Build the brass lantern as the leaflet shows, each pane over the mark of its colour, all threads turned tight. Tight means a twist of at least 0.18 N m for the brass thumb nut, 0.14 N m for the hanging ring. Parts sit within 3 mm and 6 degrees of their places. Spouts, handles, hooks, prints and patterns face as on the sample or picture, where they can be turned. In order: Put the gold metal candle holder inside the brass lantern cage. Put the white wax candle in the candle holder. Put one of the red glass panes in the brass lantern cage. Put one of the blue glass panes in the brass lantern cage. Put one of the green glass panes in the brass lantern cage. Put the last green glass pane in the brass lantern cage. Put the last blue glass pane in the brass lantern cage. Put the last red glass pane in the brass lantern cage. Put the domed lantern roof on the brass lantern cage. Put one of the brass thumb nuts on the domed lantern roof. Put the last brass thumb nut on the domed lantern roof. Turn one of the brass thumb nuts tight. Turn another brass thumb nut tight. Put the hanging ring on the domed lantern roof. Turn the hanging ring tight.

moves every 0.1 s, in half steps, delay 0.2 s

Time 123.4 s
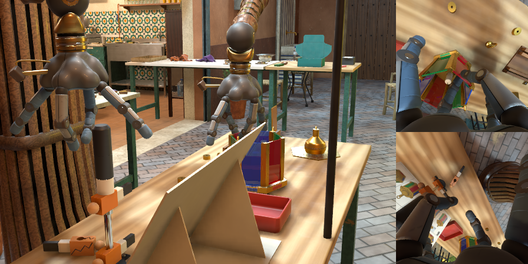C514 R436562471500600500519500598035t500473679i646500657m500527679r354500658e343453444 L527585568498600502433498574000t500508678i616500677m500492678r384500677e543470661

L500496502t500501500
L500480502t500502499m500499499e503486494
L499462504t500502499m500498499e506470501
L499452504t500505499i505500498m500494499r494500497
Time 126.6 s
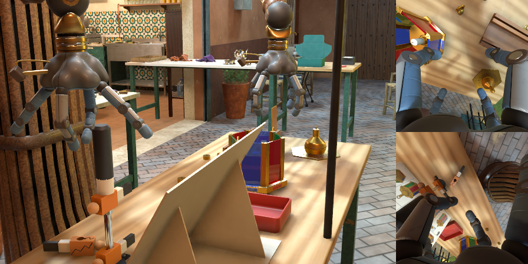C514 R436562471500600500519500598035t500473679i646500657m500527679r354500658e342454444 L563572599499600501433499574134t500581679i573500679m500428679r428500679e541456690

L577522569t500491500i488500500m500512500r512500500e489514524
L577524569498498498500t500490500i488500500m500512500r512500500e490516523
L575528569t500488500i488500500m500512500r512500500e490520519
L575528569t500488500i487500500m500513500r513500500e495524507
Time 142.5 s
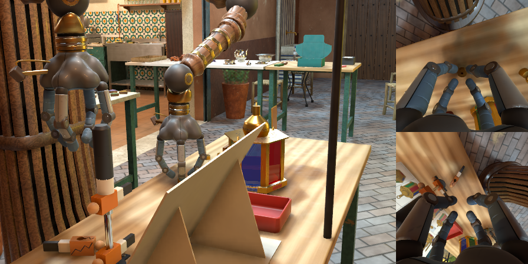C514 R436562471500600500519500598040t500470679i529500679m500529679r470500679e343453444 L484616563500600500494500600031t500525679i525500679m500474679r475500679e534492637

Lt500495500i495500500m500505500r505500500
Lt500495500i495500500m500505500r505500500
Lt500500499i499500500m500501500r503500500
Lt500495497i493500496m500507496r507500496
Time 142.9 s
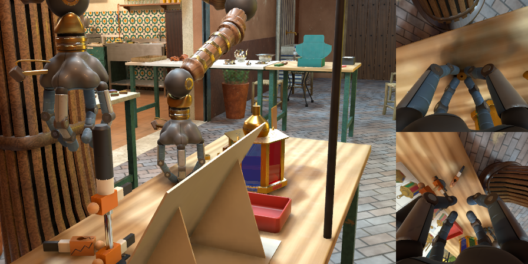C514 R436562471500600500519500598040t500470679i529500679m500529679r470500679e343453444 L484616563500600500494500600022t500520680i521500680m500478680r479500680e534492637

L499496504t500491495i487500493m500513493r512500493
L498470502t500488493i483500490m500517490r516500490
L500438502t500489494
L506408499i484499491m499516491e524442504
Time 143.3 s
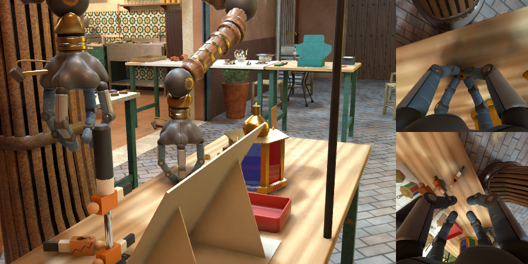C514 R436562471500600500519500598040t500470679i529500679m500529679r470500679e343453444 L484614563500600500494500600019t500519678i520501679m501480679r481499678e535491638

L513390496r514502492e528424503
L527384487i484498491e526420505
L542388481500502500500e523424510
L560396472e519424508
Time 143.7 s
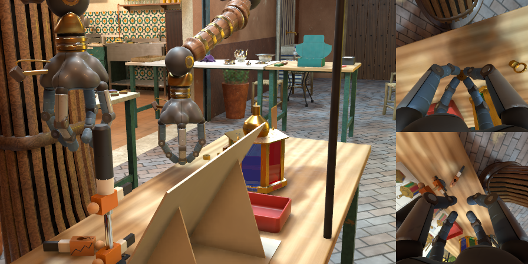C514 R436562471500600500519500598040t500470679i529500679m500529679r470500679e343453444 L488592562500600500494500600019t500518678i520501679m501480678r481499678e540476640

L575406467e513432505
L587420461e509442504
L592438456500502500500e505454495
L596458455500502500500e502470490
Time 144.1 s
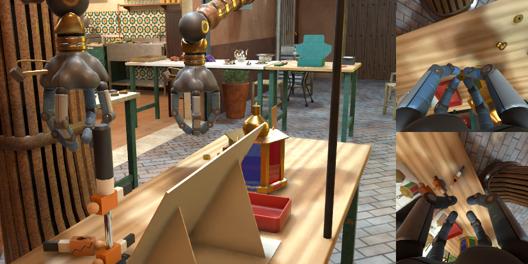C514 R436561471500600500519500598040t500470679i529500679m500529679r470500679e343453444 L503572554500600500495500600019t500518678i520501679m501480678r481500678e544461642

L594476456i484498491m498516492e499490486
L571500468e497504483
L542518481
L517526495
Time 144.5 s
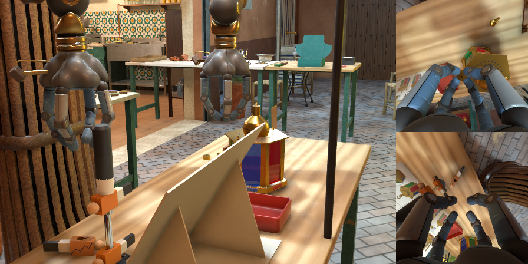C514 R436562471500600500519500598040t500470679i529500679m500529679r470500679e343453444 L521566545500600500496500600019t500518678i520500678m500480679r481500678e544457640

L504522503
L499512504
hold
Li484498491m498516491r514503492
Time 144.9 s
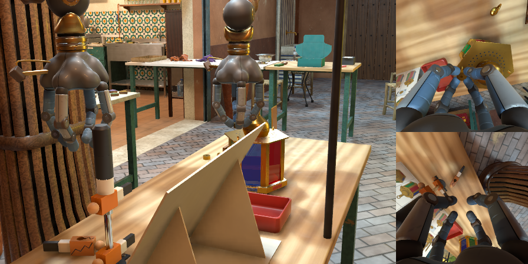C514 R436561471500600500519500598040t500470679i529500679m500529679r470500679e343453444 L525571544500600500496500600019t500518678i520500678m500480679r481500678e543460639

hold
hold
L499514504500502500500
L499526504
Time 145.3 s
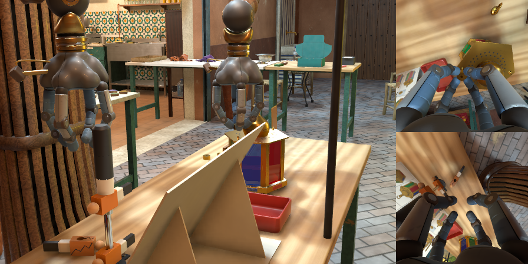C514 R436562471500600500519500598040t500470679i529500679m500529679r470500679e343453444 L525571544500600500496500600019t500519678i520500678m500480678r481500678e543460639

L497526504
L499518504
L499514504
L500510502500502500500e498504491
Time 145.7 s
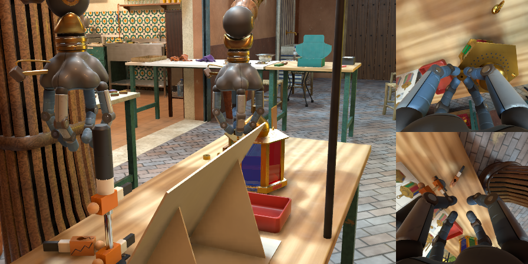C514 R436562471500600500519500598040t500470679i529500679m500529679r470500679e343453444 L525577544500600500497500600019t500519678i519500678m500480678r481500678e543464638

L500506502500510500500e498500489
L499502504500518498500e499496494
L499502504500522500500
L499502504500522500500
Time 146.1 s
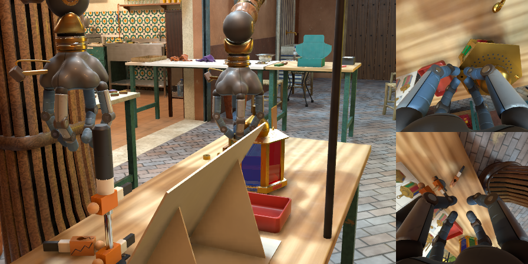C514 R436562471500600500519500598040t500470679i529500679m500529679r470500679e343453444 L525578544500600500503500600019t500518678i519500678m499480678r481501678e542464637

L499500504500514500500i485499492m500516492r515500493
hold
hold
L499498504
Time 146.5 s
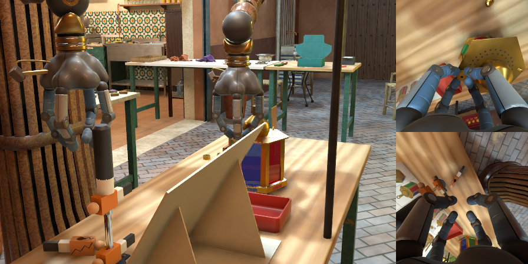C514 R436562471500600500519500598040t500470679i529500679m500529679r470500679e343453444 L525578544500600500514500599019t500518678i519500678m499480679r481501678e542463637

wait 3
L499500504t500492496i487500493m500514492r513500493
L499502504500502500500t500496498i494500497m500506497r505500497
Lt500501500i501500500m500499500r499500500
L499500504500500500500t500501500
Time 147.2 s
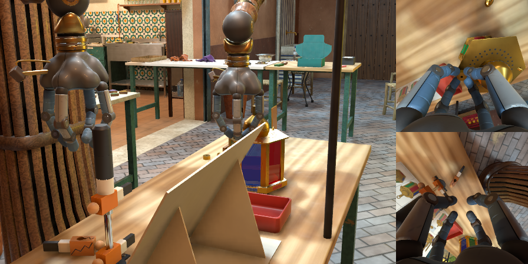C514 R436562471500600500519500598040t500470679i529500679m500529679r470500679e343453444 L525578544500600500514500599019t500519678i520500678m500480679r481500679e542463637

L499492504t500502500i501500500m500499500r498500500
L500482502t500502500i502500500m500498500r498500500
L500478502t500504500i503500500m500497500r497500500
L498478502r497500500
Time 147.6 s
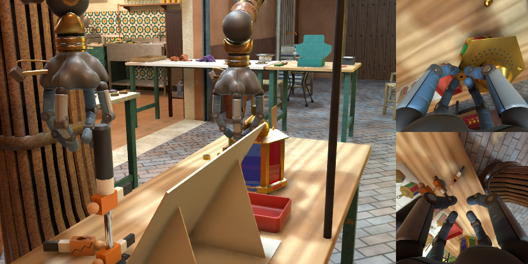C514 R436562471500600500519500598040t500470679i529500679m500529679r470500679e343453444 L525577544500600500514500599024t500521678i522500679m500477679r479500679e543463638

L498486502
Lt500501500r498500500
Lt500501500i501500500
hold
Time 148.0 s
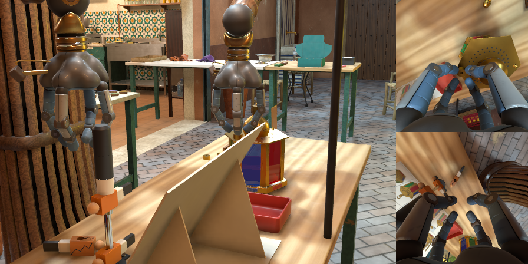C514 R436562471500600500519500598040t500470679i529500679m500529679r470500679e343453444 L525574544500600500514500599030t500525678i525500679m500474679r475500679e543461638

L499498504
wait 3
L475486502t500506500i506500500m500495499r494500500
L450476507m500494499e500486490
L427478529e503482505
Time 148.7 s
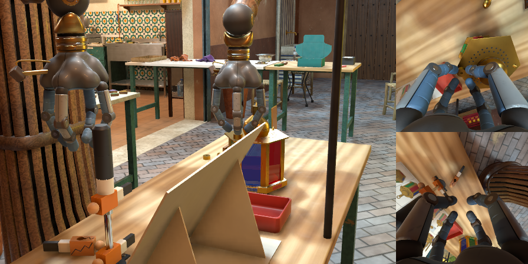C514 R436562471500600500519500598040t500470679i529500679m500529679r470500679e343453444 L523573544500600500514500599033t500526679i526500679m500474679r474500679e543461638

L416490556500498500500e504494521
L420508581e505506538
L431524597e505518552
L444538606e505520562
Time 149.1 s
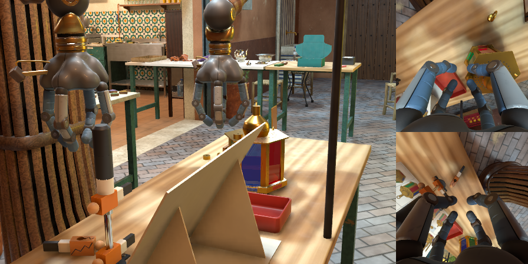C514 R436562471500600500519500598040t500470679i529500679m500529679r470500679e343453444 L507571554501600500513500599042t500531678i531500679m500469678r469500679e544459643

L454544607500498502500
L464548607
L470550608
L478554610e492524576
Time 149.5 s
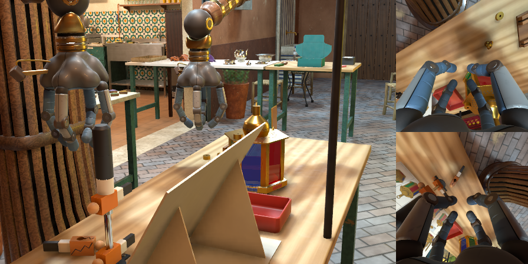C514 R436562471500600500519500598040t500470679i529500679m500529679r470500679e343453444 L496580577500600499513501599043t500531678i531500679m500469678r469500679e544464658

L486558609e490520577
L496560607502498500500e487518581
L507560605e483514580
L525560598500498500500e478512585
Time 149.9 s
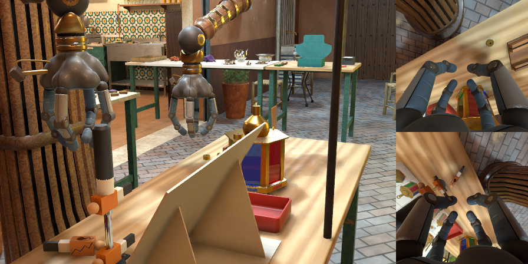C514 R436562471500600500519500598040t500470679i529500679m500529679r470500679e343453444 L493591597500600499512501599043t500531678i531500679m500469678r469500679e542470676

L537558586e465528599
L542544561e461536590
L538528536e468530563
L523512517e484514530
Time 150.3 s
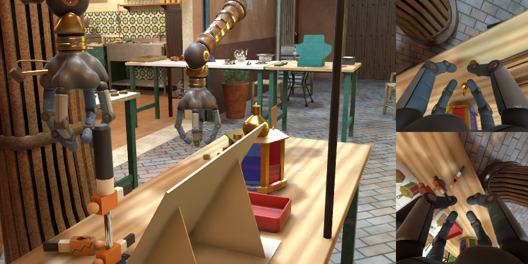C514 R436561471500600500519500598040t500470679i529500679m500529679r470500679e343453444 L500605618500600499511501599043t500531679i531500679m500469678r469500679e535475697

Le495506507
L500500500
hold
hold
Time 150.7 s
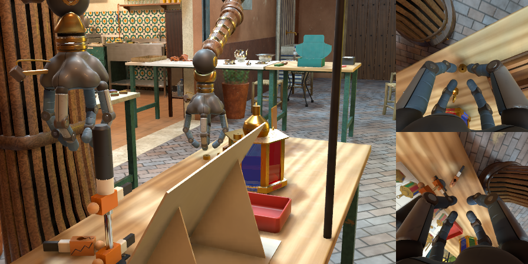C514 R436561471500600500519500598040t500470679i529500679m500529679r470500679e343453444 L503606620500600500511500599043t500531679i531500679m500469678r469500679e532477701

L500498502
hold
hold
L502524502t500498500i497500500m500502500r503500500
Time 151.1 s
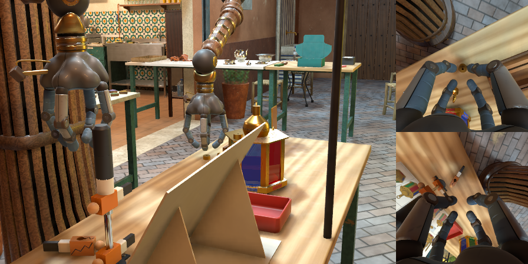C514 R436561471500600500519500598040t500470679i529500679m500529679r470500679e343453444 L504607620500600500511500599043t500531679i531500679m500469678r469500679e532477701

L504546503t500496500i495500500m500504500r505500500
L502546502t500496500r505500500
L500534502t500496500i495500500m500504500r505500500
L498518502t500496500i495500500m500504500r505500500
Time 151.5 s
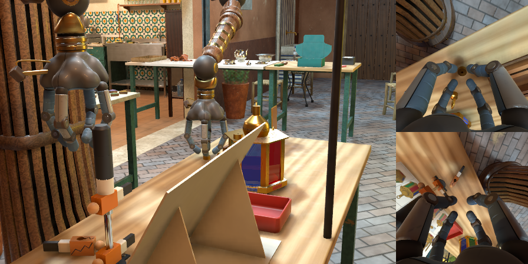C514 R436562471500600500519500598040t500470679i529500679m500529679r470500679e343453444 L504615620500600500511500599035t500527679i527500679m500472678r473500679e531482700

Lt500496500i495500500m500504500r505500500
Lt500496500i495500500m500504500r505500500
Lt500496500i494500500m500504500r506500500
Lt500496500i494500499m500504500r506500499
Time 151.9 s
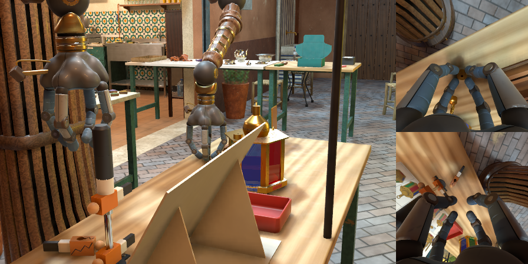C514 R436562471500600500519500598040t500470679i529500679m500529679r470500679e343453444 L504616620500600500511500599027t500522679i522500679m500476679r478500679e531484699

Lt500501500i499500499m500505500r501500499
Lt500501500m500505500
Lt500497499i495500498m500502499r505500498
Lt500492497i488500495m500507495r512500495e490514508
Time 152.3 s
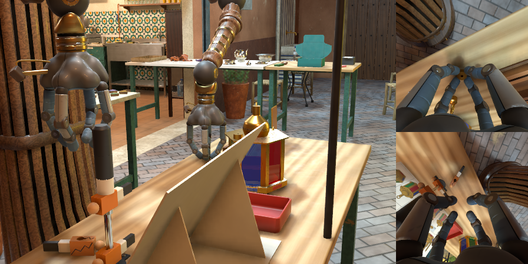C514 R436562471500600500519500598040t500470679i529500679m500529679r470500679e343453444 L504616620500600500511500599022t500522679i521500679m500480679r479500679e531484699

Lt500488495i483500492m500513492r517500492e485520516
Lt500488494i481500490m500516491r519500490e485520516
Lt500489494m500515492
L500500502r518501490
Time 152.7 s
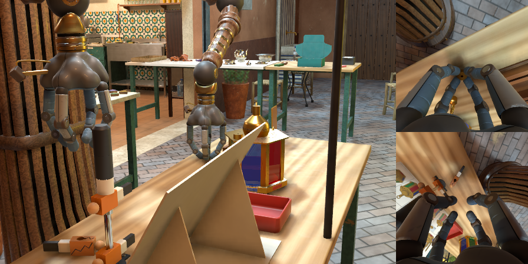C514 R436562471500600500519500598040t500470679i529500679m500529679r470500679e343453444 L504616620500600500511500599019t500519679i519500679m500481678r481499679e528487702

hold
hold
L500466502500498500500
L502432498500492500500
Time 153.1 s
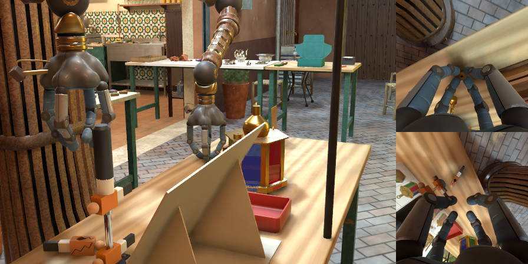C514 R436562471500600500519500598040t500470679i529500679m500529679r470500679e343453444 L504616620500600500511500599018t500519679i519500679m500481678r481499679e528487703

L517414483500474498500
L533408463500454500500
L548406452500442500500
L555406443500438500500e509492485
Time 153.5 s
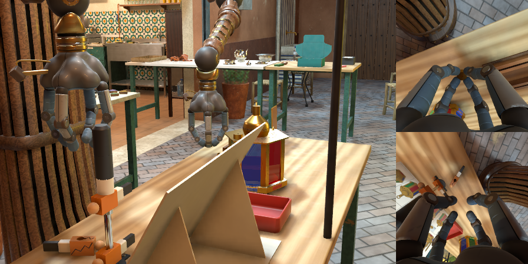C514 R436561471500600500519500598040t500470679i529500679m500529679r470500679e343453444 L508599616500600500492500600018t500519679i519500679m500481678r481499679e529481706

L560408438500438500500e515494474
L563412436500438500500e516498466
L563416434500436500500e520498459
L565418433500436500500e522496449
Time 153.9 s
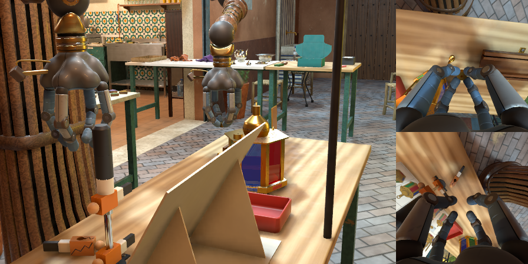C514 R436562471500600500519500598040t500470679i529500679m500529679r470500679e343453444 L523577601500600500443500583018t500519679i519500679m500481678r482499679e531480702

L568422429500438500500i481499490m499514493e525492442
L571428426498438500500e524492435
L573440422498438498500e524496427
L575456422500440498500e521500419
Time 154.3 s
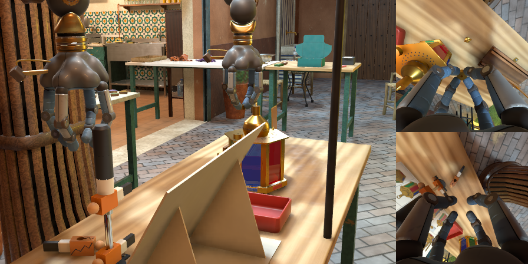C514 R436562471500600500519500598040t500470679i529500679m500529679r470500679e343453444 L536563587499600500415499552018t500519679i519499679m500481678r481499679e536478690

L568490431500444498500e514510425
L555526443498450498500e503526438
L534554468498458498500e496536458
L516562489498466498500e490538480
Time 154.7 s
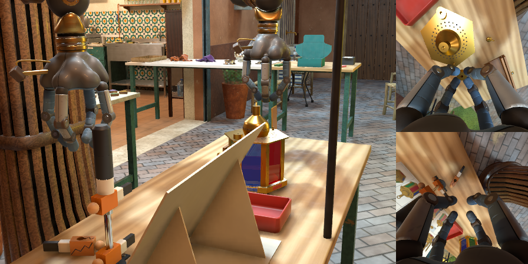C514 R436562471500600500519500598040t500470679i529500679m500529679r470500679e343453444 L551560571499600501401499512018t500519678i519499679m500481678r481499679e539480674

L504550501498482498500
L499532504498494498500
L497514504
L497504504
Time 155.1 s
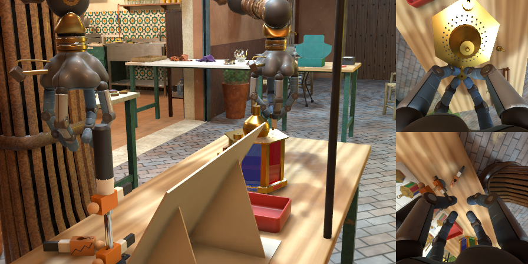C514 R436561471500600500519500598040t500470679i529500679m500529679r470500679e343453444 L553571569500600501400500496018t500519678i519499679m500481678r481499679e537486671

hold
hold
hold
L500512502498502500500
L500526502
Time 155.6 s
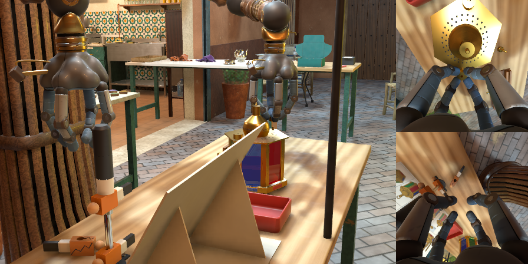C514 R436562471500600500519500598040t500470679i529500679m500529679r470500679e343453444 L553571569500600500400500496018t500519678i519499679m500481678r481499679e537487672

L499526504
L499518504
L498512502i481499489m500513493r518500490
L498512502
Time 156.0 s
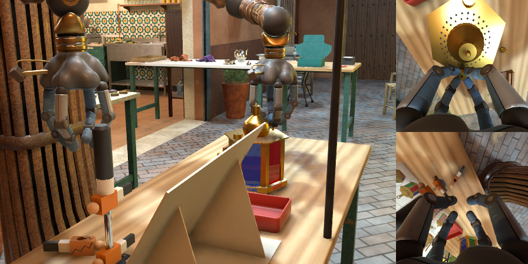C514 R436562471500600500519500598040t500470679i529500679m500529679r470500679e343453444 L553577569500600500400500497018t500519678i519499679m500481678r481499679e536490672

L500506502500510500500e503496492
L500502502500520500500e507486493
L500504502500522500500
L499504504500522500500
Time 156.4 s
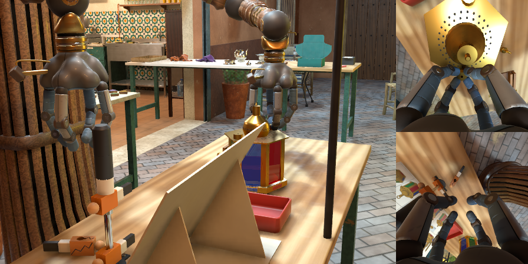C514 R436562471500600500519500598040t500470679i529500679m500529679r470500679e343453444 L553578569500600500400500502018t500519678i519499679m499481678r481499679e537489671

hold
hold
L500502502500502500500
hold
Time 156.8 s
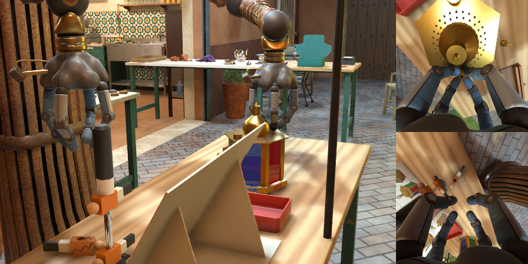C514 R436562471500600500519500598040t500470679i529500679m500529679r470500679e343453444 L553578569500600500401500513018t500519678i519498679m499481678r481499679e537488671

hold
L500498502
hold
Lr519499489
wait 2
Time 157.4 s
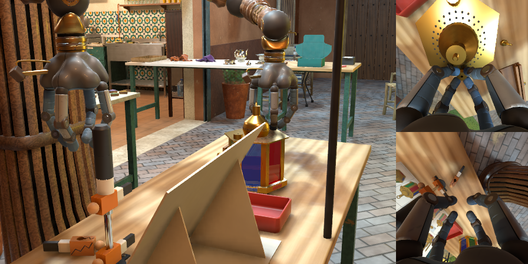C514 R436562471500600500519500598040t500470679i529500679m500529679r470500679e343453444 L553578569500600500401500514018t500519678i519499679m499481678r481499679e537488671

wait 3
Lt500491495m500512494r518499490
L500502502t500496498i491500496m500506497r509500496
Lt500501500i500500501m501500500r501500500
L499504504i501500500m500499500r499500500
L499502504t500501500i501500500m500498500r499500500
L500494502t500502500i502500499m500498500r498500500
L500482502t500503499i503500499m500497499r497500499
L497478504t500504499i504500499m500497500r496500499
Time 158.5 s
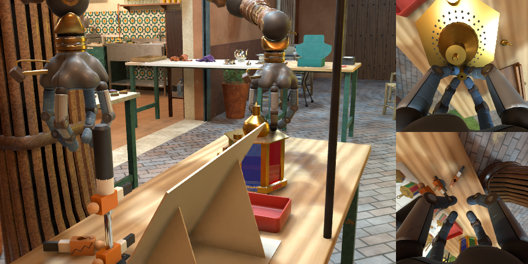C514 R436562471500600500519500598040t500470679i529500679m500529679r470500679e343453444 L553578569500600500401500514023t500521679i521499680m500478679r479499680e537488671

L497480504t500502500i504500500m500498500
L499486504i502501500
hold
Lm500499500
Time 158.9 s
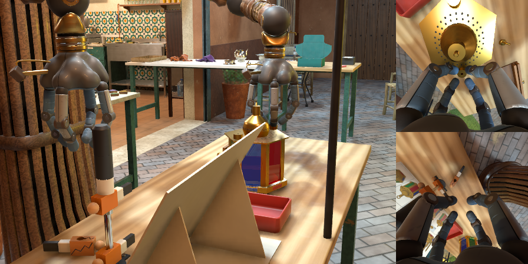C514 R436561471500600500519500598040t500470679i529500679m500529679r470500679e343453444 L553574569500600500401500514029t500525678i525499679m500476678r475499679e537486672

Lt500501500
hold
hold
R520498522498486500500t500505500i495500500m500494500r505500500 L501500504493500507500t500495500i495500500m500504501r506501500
R547498543498470500500t500511500i489500500m500489500r511500500 L505502507487500514500t500489500i489500500m500510501r511501500
